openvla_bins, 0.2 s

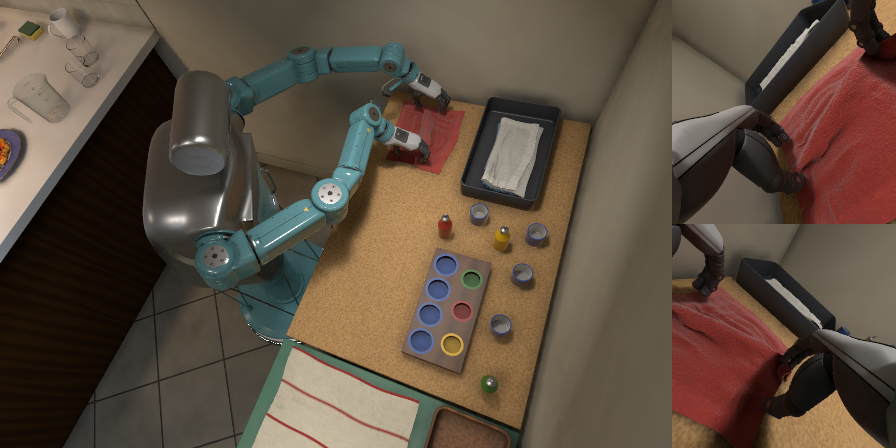R 230 -216 1354, 25 35 90, 93 19 -32, 59, tips 15 12 124, 21 85 124, 4 85 126. L 305 -379 1419, 25 34 90, -91 -22 34, 55, tips 15 -12 124, 21 -82 125, 4 -82 125. Base. Camera 1984, -21 -43 -88

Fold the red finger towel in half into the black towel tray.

128 128 127 124 124 123 155 128 128 128 128 128 128 128 127 128 126 129 126 123 125 128 146 128 128 128 128 128 128 128 128 128 128 128 128
